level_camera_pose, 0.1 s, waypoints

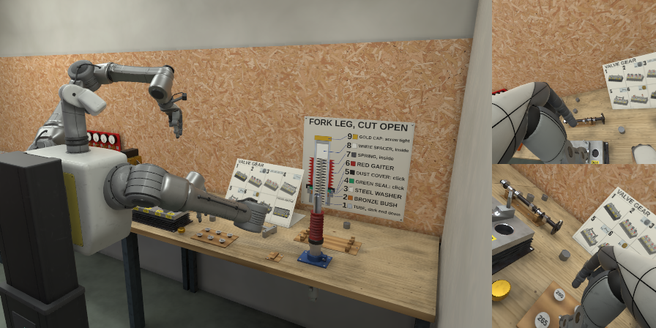R -199 636 1478, -3 100 5, 34 -4 94, 29, tips 13 19 134, 16 83 135, 7 47 80, -11 44 71. L -286 253 1472, 11 99 4, -2 4 -100, 21, tips 14 -25 134, 16 -77 135, 6 -47 80, -11 -44 71. Base. Camera 741, 0 26 97, 100 0 0
R450659619497600505534496594029t500500500i500500500m500500500r500500500 L428563618511599504498504400021t500500500i500500500m500500500r500500500 B500500500

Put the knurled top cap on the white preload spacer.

R439664624499600501521499598028m500500499r500500499 L428563618510599504498504400021i501500500m501500500
